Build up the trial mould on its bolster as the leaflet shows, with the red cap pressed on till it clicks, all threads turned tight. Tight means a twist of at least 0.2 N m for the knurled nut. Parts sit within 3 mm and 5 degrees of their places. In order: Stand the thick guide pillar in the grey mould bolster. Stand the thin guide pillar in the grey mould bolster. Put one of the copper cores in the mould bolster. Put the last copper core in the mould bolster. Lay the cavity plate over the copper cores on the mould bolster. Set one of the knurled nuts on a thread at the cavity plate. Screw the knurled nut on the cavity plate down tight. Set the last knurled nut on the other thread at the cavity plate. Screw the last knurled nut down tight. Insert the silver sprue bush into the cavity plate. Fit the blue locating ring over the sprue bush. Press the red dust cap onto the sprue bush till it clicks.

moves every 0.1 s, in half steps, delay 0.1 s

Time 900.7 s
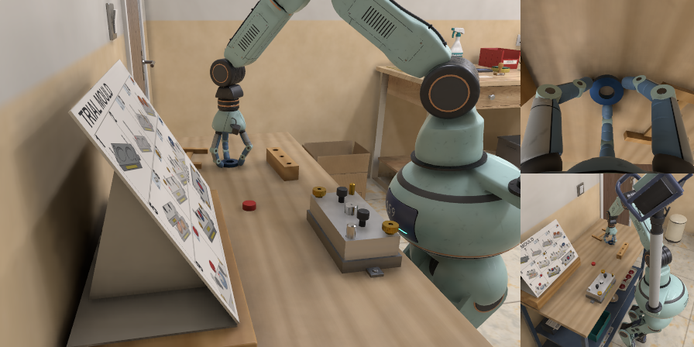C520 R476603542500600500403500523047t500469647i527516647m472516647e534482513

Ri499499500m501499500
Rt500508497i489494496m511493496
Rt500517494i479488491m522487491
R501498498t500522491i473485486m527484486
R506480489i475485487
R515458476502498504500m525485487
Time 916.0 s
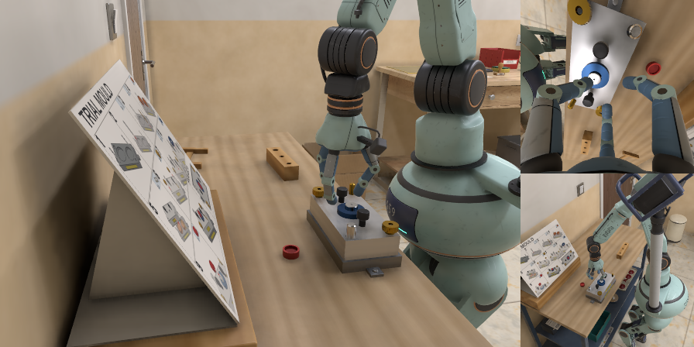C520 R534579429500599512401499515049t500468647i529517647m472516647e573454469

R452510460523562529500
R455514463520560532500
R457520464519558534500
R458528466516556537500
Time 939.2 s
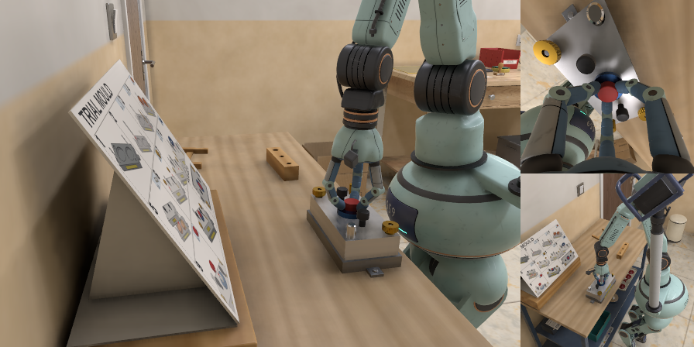C520 R544586434500600500434500575023t500481645i518511645m483509645e576452472

R500524500
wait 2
R500514500
R500504500
R500498500
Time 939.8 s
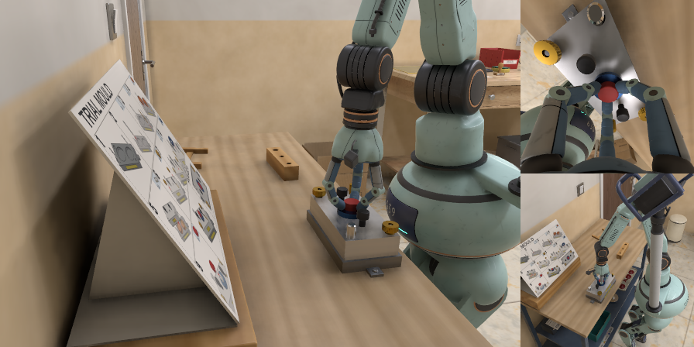C520 R544586434500600500434500575023t500481645i518511645m483509645e577452473

R500496500
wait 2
Rt500513494i484490492m517490491
Rt500500499i499500500m501500500
Rt500498500i502501500m498501500
R500498500500498500500t500496500i503502500m497502500
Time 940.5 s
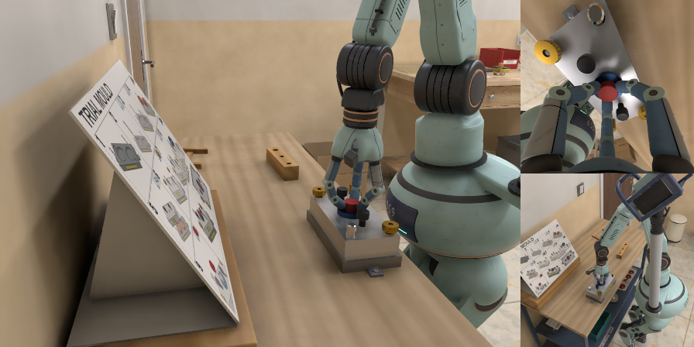C520 R544585434500600500434500575026t500479645i519512646m482510646e577451473

Rt500490501i509505500m490506500
R500496500t500483501i514508500m485509500
R500474500t500487500i510505500m488507500
R500446500499502502500t500493500i506503500
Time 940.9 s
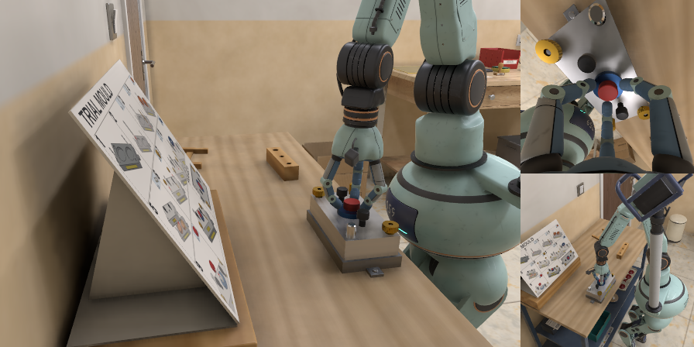C520 R544584434500600500433500574051t500466647i529518646m471516646e579451474

R495426496493502505500
R488418490485502508500
R480416483479500513500
R475420480475500518500
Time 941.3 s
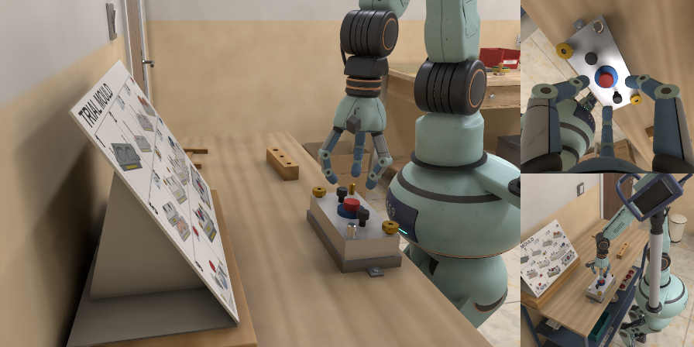C520 R542567432495600492434502575059t500462646i532519646m467519646e591447487

R477428478475500518500
R481444482477500515500
R488468490487500510500
hold
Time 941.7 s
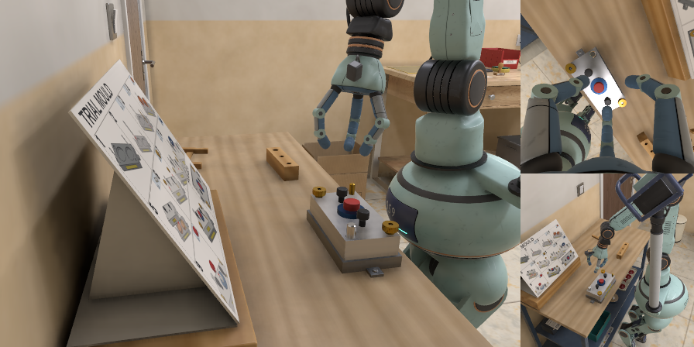C520 R537553427483595475434507574059t500462646i532519646m467519646e600446495

R498500499
hold
hold
hold
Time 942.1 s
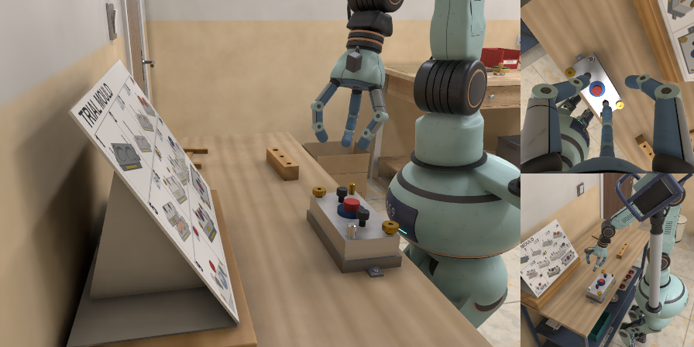C520 R536552427482595475433507574059t500462646i532519646m467519646e600446495

hold
hold
hold
hold
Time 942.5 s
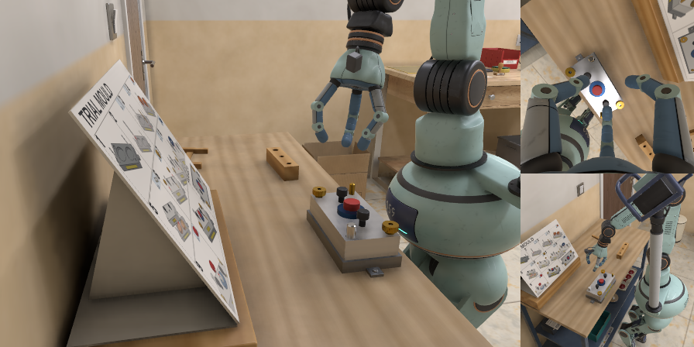C520 R537552427482595475433507574059t500462646i532519646m467519646e600446495

hold
hold
hold
hold
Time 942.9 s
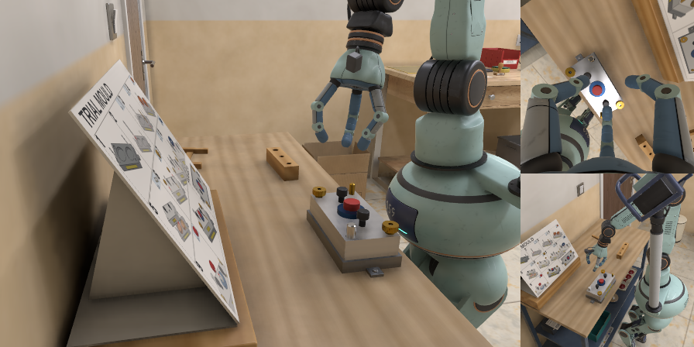C520 R537552427482595475433507574059t500462646i532519646m467519646e600446495

done
